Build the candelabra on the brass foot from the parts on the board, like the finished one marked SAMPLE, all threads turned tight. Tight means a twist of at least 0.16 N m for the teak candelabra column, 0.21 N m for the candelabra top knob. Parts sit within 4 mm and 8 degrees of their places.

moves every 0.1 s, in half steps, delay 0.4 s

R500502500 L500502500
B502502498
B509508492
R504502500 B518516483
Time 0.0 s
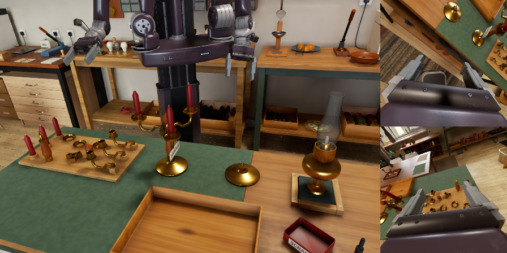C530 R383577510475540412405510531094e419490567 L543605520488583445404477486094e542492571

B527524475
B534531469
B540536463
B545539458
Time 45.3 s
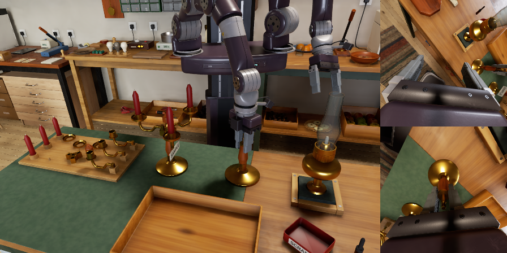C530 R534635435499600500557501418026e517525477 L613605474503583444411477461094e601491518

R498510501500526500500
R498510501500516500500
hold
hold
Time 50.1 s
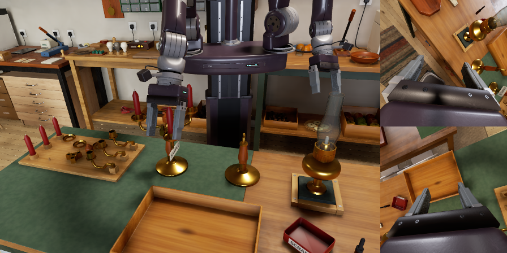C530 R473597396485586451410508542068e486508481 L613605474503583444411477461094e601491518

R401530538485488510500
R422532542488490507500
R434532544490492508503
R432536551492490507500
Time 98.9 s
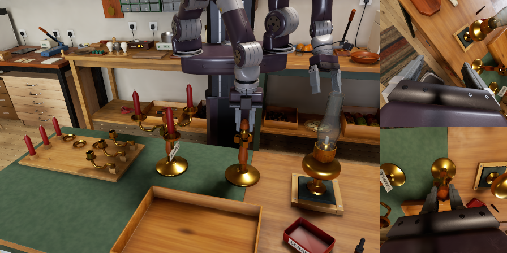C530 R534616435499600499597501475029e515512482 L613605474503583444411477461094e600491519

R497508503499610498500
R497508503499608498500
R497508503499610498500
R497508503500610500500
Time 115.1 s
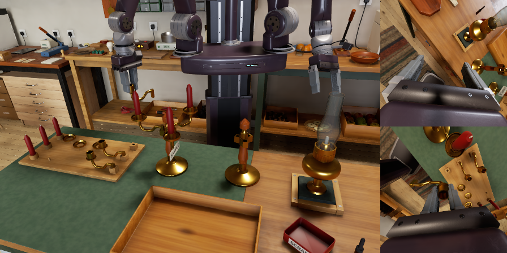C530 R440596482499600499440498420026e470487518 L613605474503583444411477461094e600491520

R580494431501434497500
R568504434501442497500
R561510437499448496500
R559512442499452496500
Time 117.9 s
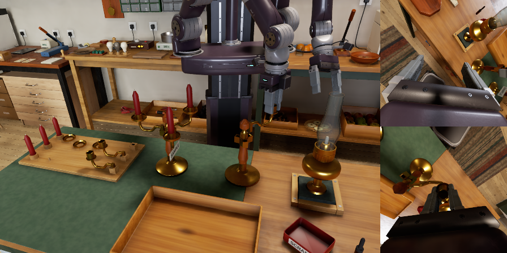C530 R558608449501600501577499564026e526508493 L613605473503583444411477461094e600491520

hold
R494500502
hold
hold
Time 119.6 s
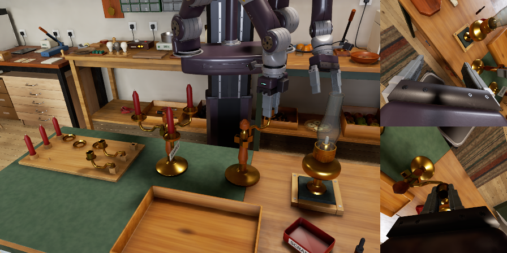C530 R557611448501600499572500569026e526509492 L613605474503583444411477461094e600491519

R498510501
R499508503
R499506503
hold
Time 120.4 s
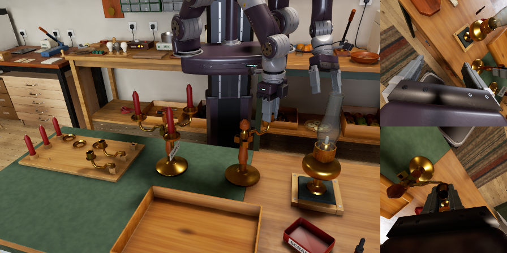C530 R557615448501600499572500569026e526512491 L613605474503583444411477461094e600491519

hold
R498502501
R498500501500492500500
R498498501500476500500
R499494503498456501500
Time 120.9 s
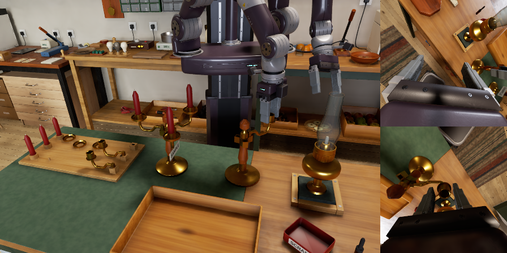C530 R557615448501600499572500569045e526511491 L613605474503583444411477461094e600491519

R499490503498436501500
R497488503500420500500
R497486503500408500500
R499484503500398500500
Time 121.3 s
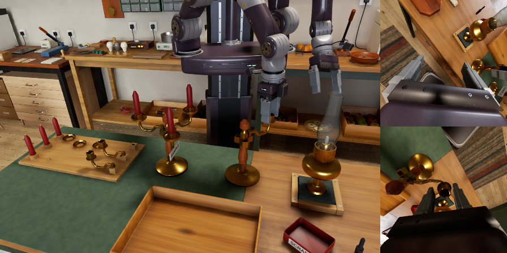C530 R557615448501600499563500578045e526511491 L613605474503583444411477461094e600491519

R499484503498396501500
R499484503498396501500
R497486503500396500500
R497486503500402500500
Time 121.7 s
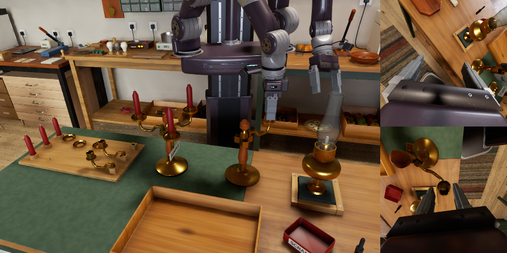C530 R556612448502600500515500599045e525510491 L613605474503583444411477461094e600491519

R497486503500410500500
R485484500496428501500
R460478497492450501500
R431472495486468503500
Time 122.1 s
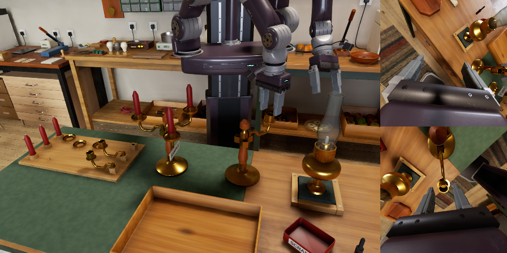C530 R557608448501600501440500580045e525508492 L613605474503583444411477461094e600491519

R406464492481482506500
R393464491478492505500
R386468490478494505500
R386472490479494506503
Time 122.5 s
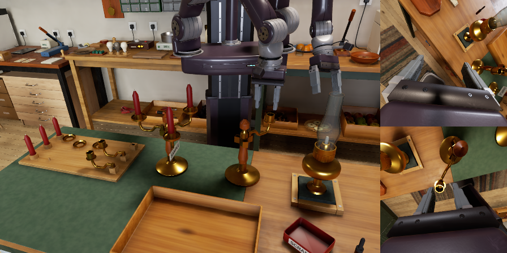C530 R551603447500600498406501535045e522505494 L613605473502583444411477461094e600491519

R385476488477494507500
R388480489479494506504
R392484489481496506500
R403486489483496505500
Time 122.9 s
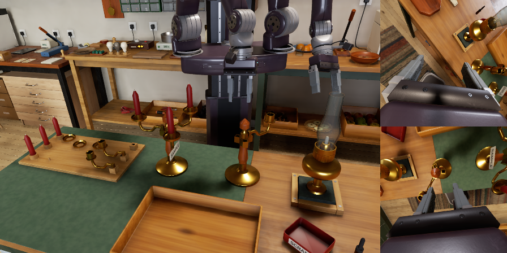C530 R528596445498598482404503526045e510494502 L613605474502583444411477461094e600491519

R410488491484496504500
R408490492483496505504
R397490492481496506500
R413492494484498504500
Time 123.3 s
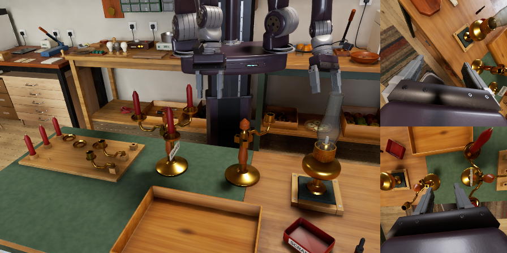C530 R505591443497594467402504521050e498489509 L613605474502583444411477461094e600491519

R454496497493500503500
R484500498
Re499480481
Re497476477
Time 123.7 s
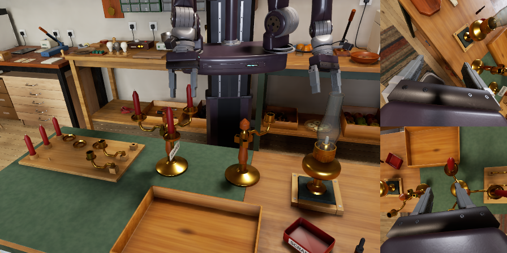C530 R488589441496590457401504517054e490486512 L613605474502583444411477461094e600491519

Re498474475
Re497472471
R485500500496500501500
R445496496490498502500
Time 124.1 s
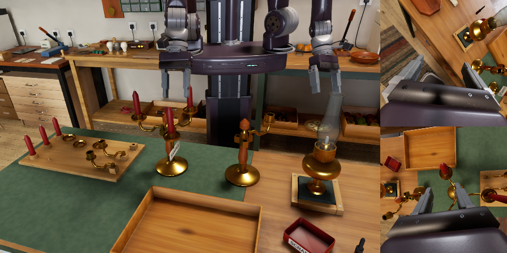C530 R483589440495589454401503516054e488486512 L613605474503583444411477461094e600491519

R408494496484494504503
R388496495481492501500e443488486 Le492498507
R382502500480490499500e438512508
R392498505482494503500e445514509
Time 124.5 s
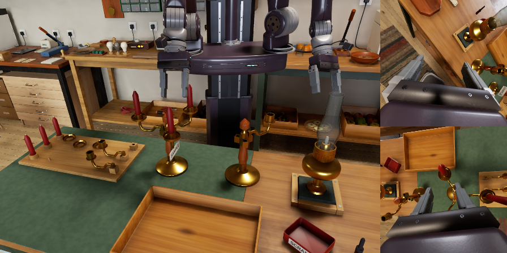C530 R480588440494587452401502516054e488486513 L613605474503583444411477461094e600491519

R406496503483496505500e451510502
R415500504485496506500e451514500
R416504506487496505500e446516500
R406516512484496504500e435524500
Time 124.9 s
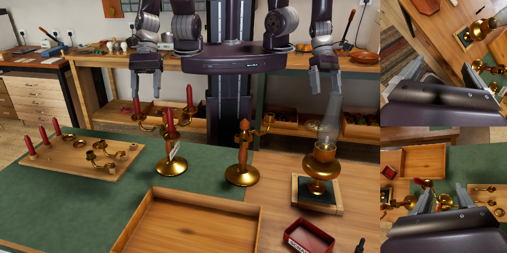C530 R457587439497580440401503510057e477483509 L613605473503583444411477461094e600491519

R399528521484496504500
R408546535486496503500
R425556543491498504500
R451556544494500502500
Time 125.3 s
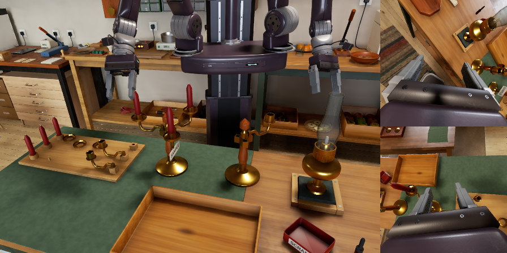C530 R439587440497573432400502506057e465487508 L613605474503583444411477461094e600491519

R471556542
R479562545
R477572550
R474582558
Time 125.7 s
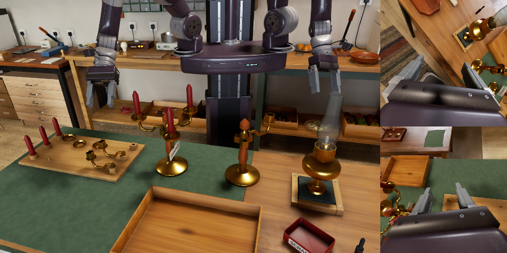C530 R420597447498567425400501503057e448496509 L613605474503583444411477461094e600491519

R471588561501500502500
R470586559
R473582556
R479562543e483556533 Le499496503
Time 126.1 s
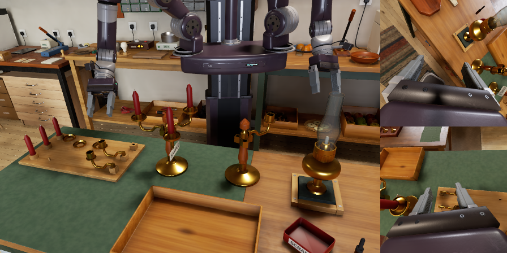C530 R416609455498566425400501503057e437506511 L613605474503583444411477461094e600491519

R486542529
R495522515
hold
hold
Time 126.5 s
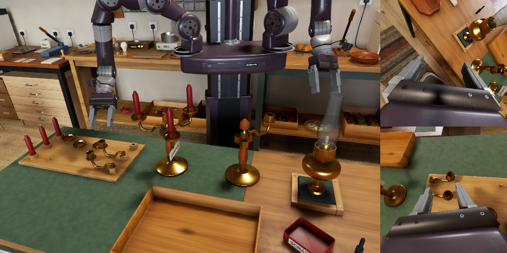C530 R409629469498566425400500503057e424523517 L613605474503583444411477461094e600491519

hold
hold
hold
R504500500
hold
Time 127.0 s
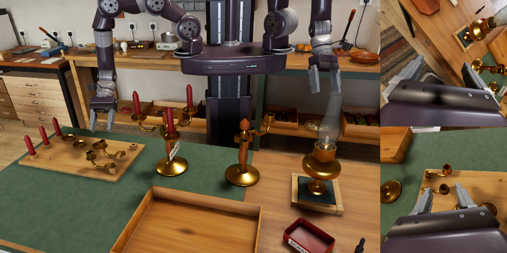C530 R407633472498566425400500503057e423528520 L613605474503583444411477461094e600491519

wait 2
R502518488
R504534477
R504540473
R503536475
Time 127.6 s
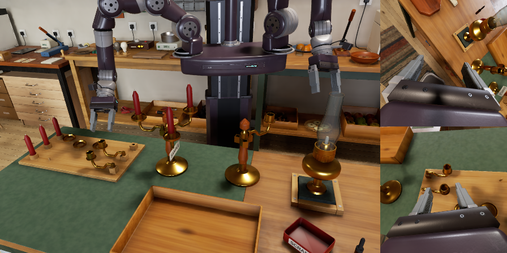C530 R408633472497566425400500503057e423528520 L613605474503583444411477461094e600491519

R503532480
R500524485498502501500
R501514493
hold
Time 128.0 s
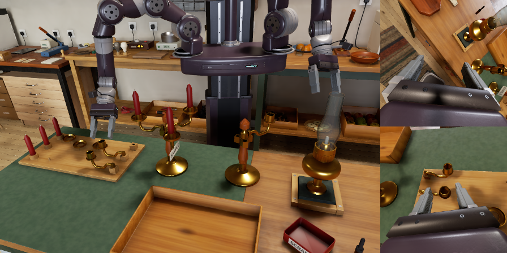C530 R408639467498566425400500503057e423534517 L613605474503583444411477461094e600491519

hold
R503502501500500500460
R502502499500500500460
R502500499500500500460
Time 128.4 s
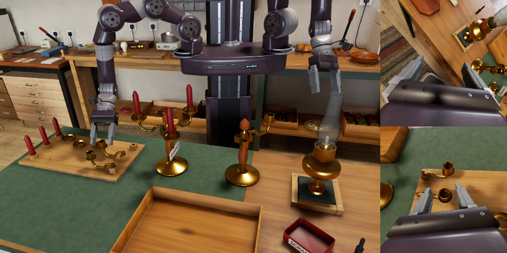C530 R408644464497566425400500504057e423539514 L613605474503583444411477461094e600491519

R503500501500500500472
hold
hold
hold
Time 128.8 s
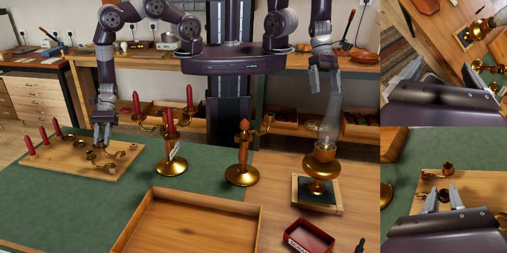C530 R408644464497565424400500504026e423539514 L613605474503583444411477461094e600491519

hold
R501482502
R500460500
R501444497501498502500
R503436492501500504500
R511424474504500500500
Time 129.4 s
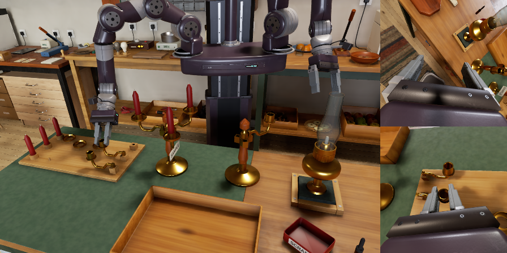C530 R408643464498565424400501504026e423539514 L613605474503583444411477461094e600491519

R519414456506500500500
R528410441508498499500
R534412435508498499500
R542416433506500500500
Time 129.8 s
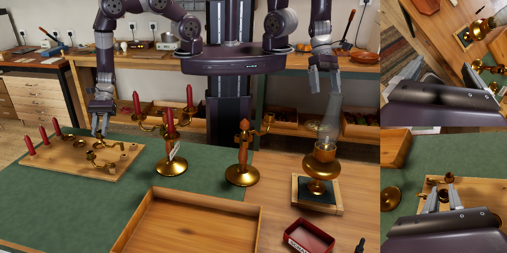C530 R408633463496566425400499504026e427528514 L613605474503583444411477461094e600491519

R547422436504500500500
R548432442502500499500
R546442447502500499500
R544452454
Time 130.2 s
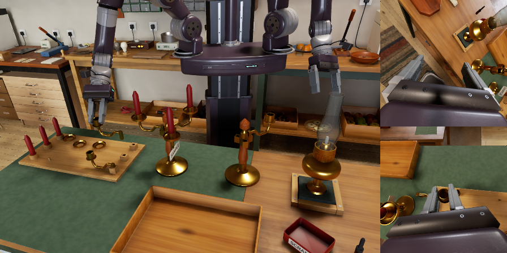C530 R414612450497572430400499503026e439511509 L613605474503583444411477461094e600491519

R547454455
R560448452501500497500
R575444450
R586444450500502500500
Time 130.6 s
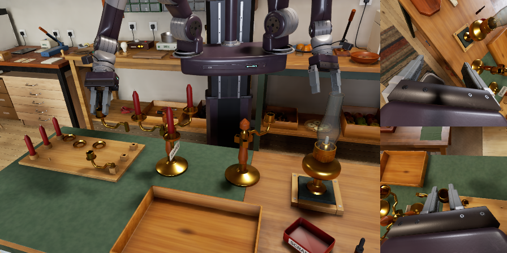C530 R424598437496574433400499504026e452500505 L613605474503583444411477461094e600491519

R592446454500504500500
R586454463
R579464470499502498500
R572470475499504498500
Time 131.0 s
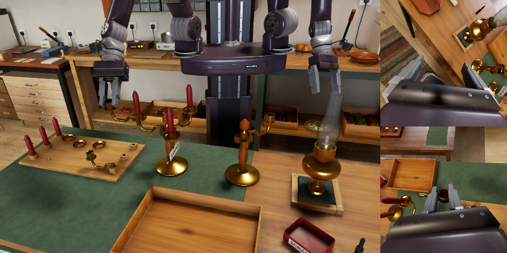C530 R437586426497575434400499504026e463493503 L613605474503583444411477461094e600491519

R574472481499504498500
R589474486497506499500
R601478494497508499500
R597488511497508499500
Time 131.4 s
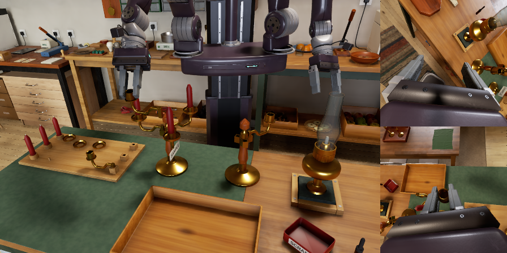C530 R455577418494575434400499507026e475488504 L613605474503583444411477461094e600491519

R582502527499506498500
R561514538497506499500
R542526546497506499500
R541542559496506500500
